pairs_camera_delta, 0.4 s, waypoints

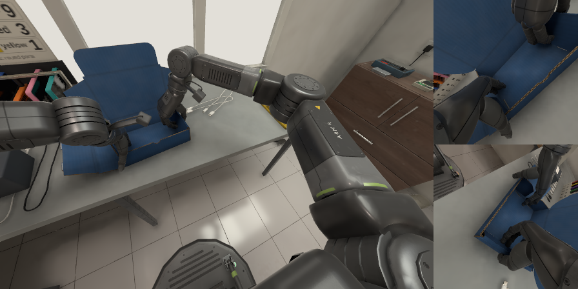R -146 -88 556, 10 35 93, -84 54 -11, 21, tips 15 29 125, 24 65 125, 6 64 125, -10 40 63, -22 40 57. L -291 33 469, -7 74 67, 42 63 -65, 95, tips -2 4 121, 21 -103 125, 2 -109 124, -11 -100 123, -28 -103 103. Base. Head -24 40. Camera 444, 10 -61 -79

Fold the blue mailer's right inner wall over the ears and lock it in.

R: position x=+0 y=+0 z=+1 rotation rx=+0.0 ry=+0.1 rz=+0.0 grip=-21 thumb thumb_x=+3 thumb_y=+32 thumb_z=-13 index index_x=-2 index_y=-14 index_z=-3 middle middle_x=-1 middle_y=-13 middle_z=-5 ring ring_x=+0 ring_y=+0 ring_z=-3 little little_x=+1 little_y=+1 little_z=-2 | L: position x=+1 y=+3 z=+3 rotation rx=-1.0 ry=+0.4 rz=+0.1 grip=-4 thumb thumb_x=+1 thumb_y=-1 thumb_z=+0 index index_x=+0 index_y=-2 index_z=-1 middle middle_x=-1 middle_y=+5 middle_z=+1 ring ring_x=+3 ring_y=+0 ring_z=+0 little little_x=+0 little_y=-1 little_z=+0 | base forward=+0 left=+0 turn_left=+0.0
